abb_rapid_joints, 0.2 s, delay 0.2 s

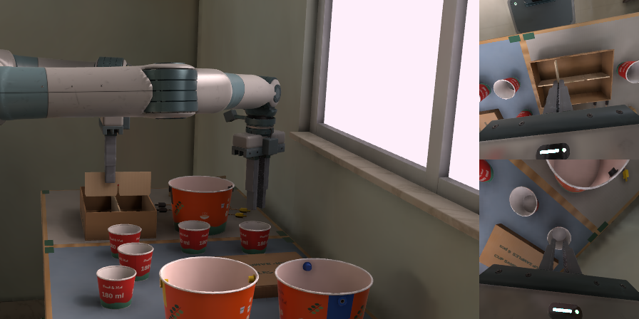R joints 95 20 -99 68 -84 85 -72, 738 -129 116, 0 0 -100, 87 50 0, 18. L joints 85 28 -80 131 91 -99 102, 425 77 134, 0 0 -100, 1 100 0, 2. Torso joints 619. Base. Camera 246 -1674 557, 27 94 -21, 96 -27 5
T_ROB_R: MoveAbsJ [94.6,20.0,-98.6,68.3,-83.6,84.9,-72.2], vmax, fine, tool0;
T_ROB_R: g_MoveTo 18.2;
T_ROB_L: MoveAbsJ [84.6,27.6,-80.1,131.0,91.0,-98.7,102.4], vmax, fine, tool0;
T_ROB_L: g_MoveTo 2.3;
Set_torso [619.2];
Set_base [0.0,0.0,0.0];

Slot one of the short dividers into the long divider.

T_ROB_L: MoveAbsJ [82.5,28.0,-81.6,131.1,88.0,-98.0,101.8], vmax, fine, tool0;
T_ROB_L: g_MoveTo 3.5;
